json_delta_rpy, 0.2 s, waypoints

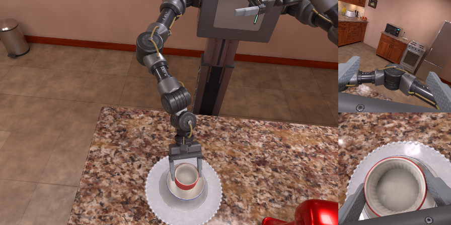R 788 -186 138, 62 16 -77, 24 -97 0, 88. L 402 -105 609, 31 -95 -7, -94 -32 12, 110. Camera 1175 -253 956, -64 -2 -77, -8 100 4

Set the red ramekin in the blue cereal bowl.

{"right": {"position": {"x": 0.4, "y": 1.4, "z": -9.2}, "grip": 0.68}, "left": {"position": {"x": -0.1, "y": 0.6, "z": 0.1}}}
